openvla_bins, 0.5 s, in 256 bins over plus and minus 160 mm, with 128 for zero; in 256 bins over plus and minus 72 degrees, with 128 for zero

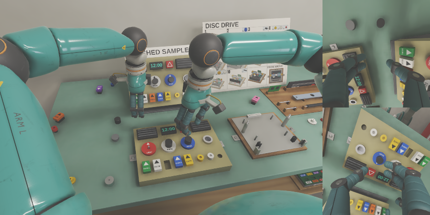R 91 52 560, -2 75 67, -75 43 -50, 35, tips 0 -27 146, 12 26 147, -12 25 147. L -75 0 649, -1 74 67, 3 -67 74, 46, tips 0 32 146, 12 -31 147, -12 -31 147. Base. Camera 1319, 1 -74 -67

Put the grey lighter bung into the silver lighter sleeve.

22 127 141 128 128 128 71 128 128 128 128 128 128 128 128 128 19 122 131 128 140 140 94 128 128 128 128 128 128 128 128 128 128 128 128
